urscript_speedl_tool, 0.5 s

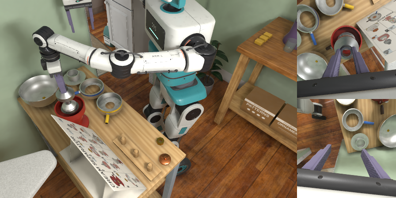R -327 631 1059, 0 100 0, -93 0 -36, 90. L -366 721 711, 0 100 0, 36 0 -93, 33. Base. Camera 1001, 2 74 67, 100 -3 0

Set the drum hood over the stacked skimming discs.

speedl(in_tool([0.000, 0.000, 0.000, 0.00, 0.00, 0.00]), a=5) # right
rq_move(76) # right
speedl(in_tool([-0.001, 0.000, 0.029, 0.00, 0.00, 0.00]), a=5) # left
rq_move(255) # left
set_base([0.000, 0.000, 0.000])
